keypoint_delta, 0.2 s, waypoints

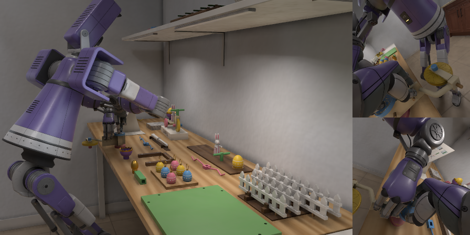R -314 380 1797, 0 100 0, -1 0 100, 23, tips 14 26 123, 23 65 124, 6 63 123, -10 41 63. L -383 415 1782, -3 98 -18, -21 17 96, 2, tips 16 -40 124, 21 -58 127, 4 -54 125, -12 -52 121. Base. Camera 476, 0 17 99, 100 0 0

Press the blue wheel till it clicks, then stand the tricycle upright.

R502493501500500475500499528t501486502i501517501m500520502r500500501 L501500501500499496498500505t499475488i499514495m501507496r500503499 B500500500
